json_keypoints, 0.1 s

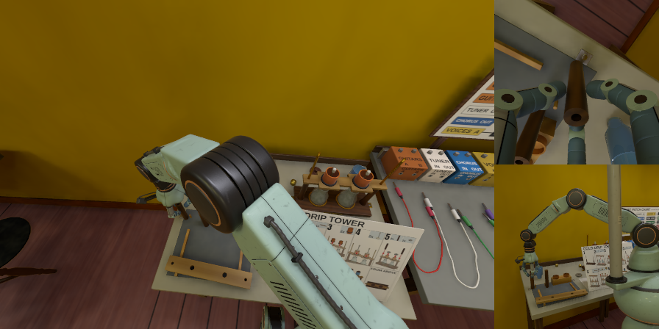R 352 497 840, 0 0 -100, 100 1 0, 25, tips 0 -21 146, 17 10 147, -18 11 147. Base. Head 6 52. Camera 48 218 1516, 61 6 -79, 10 -99 0
{"arm": {"points": [352.2, 496.8, 959.5, 329.5, 496.5, 839.5, 375.0, 497.1, 839.5], "thumb": [0.0, -20.8, 146.5], "index": [17.4, 9.9, 146.8], "middle": [-18.4, 10.9, 146.8]}, "base": [0.0, 0.0, 0.000], "head": [0.104, 0.908]}

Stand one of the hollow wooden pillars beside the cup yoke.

{"arm": {"points": [352.1, 496.6, 952.5, 334.5, 496.6, 832.5, 370.0, 497.0, 832.5], "thumb": [0.0, -15.8, 146.5], "index": [12.4, 6.9, 146.8], "middle": [-13.4, 7.9, 146.8]}}
